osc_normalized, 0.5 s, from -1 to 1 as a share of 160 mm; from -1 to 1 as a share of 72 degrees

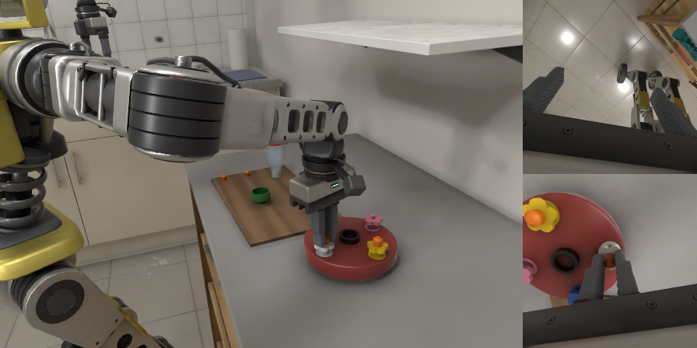R 296 -490 70, 1 0 -100, -98 18 -1, 15. L 373 404 323, 0 0 -100, 0 -100 0, 110. Base. Camera -189 -830 450, 65 65 -40, 69 -73 -7

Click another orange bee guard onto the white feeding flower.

[-0.001, 0.002, 0.030, -0.002, 0.001, 0.003, 0.99, 0.000, 0.000, 0.000, 0.000, 0.000, 0.000, -1.00, 0.000, 0.000, 0.000]
